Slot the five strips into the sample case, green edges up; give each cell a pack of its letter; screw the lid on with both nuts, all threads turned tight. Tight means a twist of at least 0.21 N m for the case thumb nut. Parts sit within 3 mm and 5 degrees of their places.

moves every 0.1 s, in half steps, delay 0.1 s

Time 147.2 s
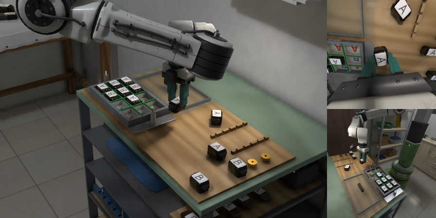C532 R510697577500600500572500431036e522620497

R480500523500538500500
R481498525500538500500
R481498525500538500500e491520522
R481498525502538499500
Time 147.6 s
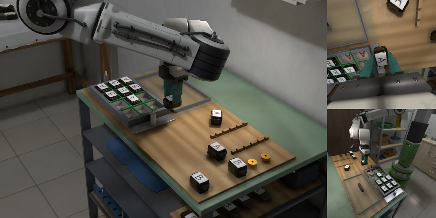C532 R506697582500600500550500413036e521623502

R480500523502540499500
R480500523500540500500
R481500525500538500500
R483498524500538500500
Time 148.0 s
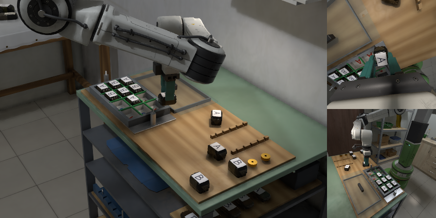C532 R502697587500600500523500403036e519626507

R480498523500538500500
R480498523500540500500
R480500523500540500500
R481500525500538500500
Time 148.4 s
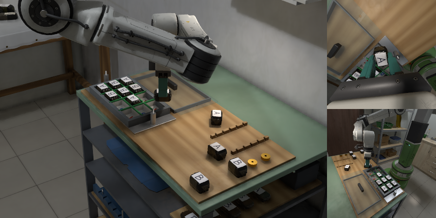C532 R498697592500600500494500400036e517629512

R481500525500538500500
R480500523500538500500
R480498523500538500500
R483498524500540500500
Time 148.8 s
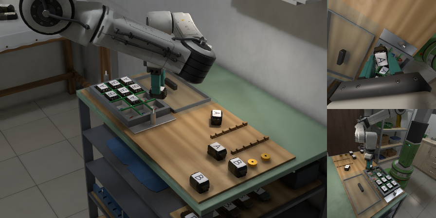C532 R495697597500600500466500406036e515632517

R483498524500540500500
R480500523500538500500
R479500524500538500500
R481500525500538500500
